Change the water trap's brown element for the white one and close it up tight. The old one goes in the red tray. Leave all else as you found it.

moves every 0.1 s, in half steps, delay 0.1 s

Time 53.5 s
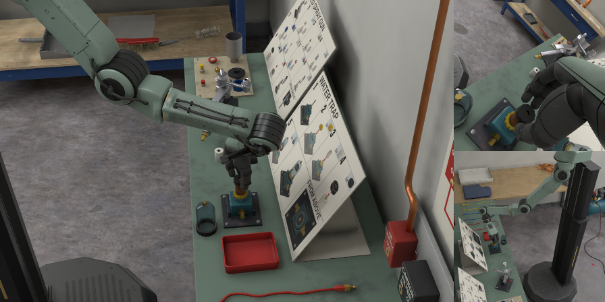C540 R506772554500600500481500598037t520528648i531584650m508584649r487550573e436699552

R498500501500586500500m500501500r500499505
R498500501500586497500r500499504
R500500500500586497500
R500500500499584498500
R500502500499580498500
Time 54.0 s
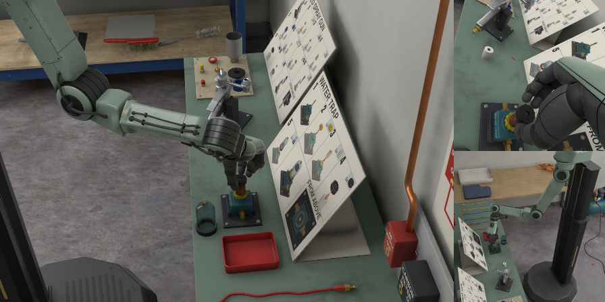C540 R506772554499600500558500581038t520527648i530585650m508585649r487548579e411710559

R498502501500574497500
R500500500500568497500
R500500500499562498500
R500500500499558498500
R500500500499556498500
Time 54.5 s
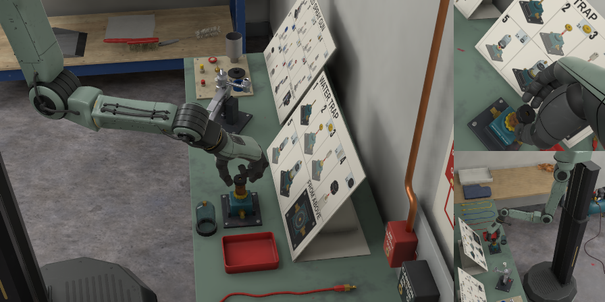C540 R506772554499600501596500528039t520527648i530585650m508585649r487548579e396714566

R500500500499554498500
R500500500497552500500
R500500500497550500500
R503498500499550498500
R501500502500550500500
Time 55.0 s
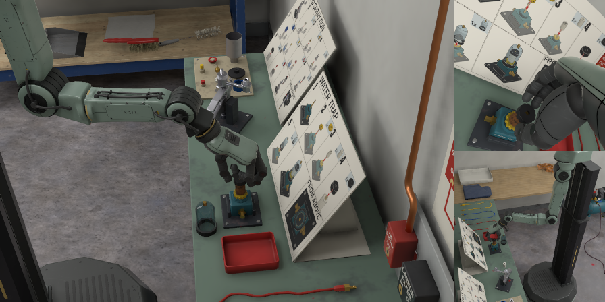C540 R506772554500600501598500478039t520527648i530585650m508585649r487548579e391715569

R500500500500552500500
R500500500498552501500
R500500500498552501500
R501500502498556501500
R501500502498560501500
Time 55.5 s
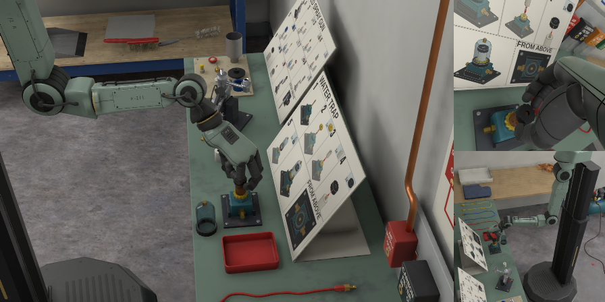C540 R506772554500600501574500433039t520527648i530585650m508585649r487548579e395714570

R501500502500566500500
R500500500500572500500
R500500500500578503500
R501500502500582503500
R503500500500584503500
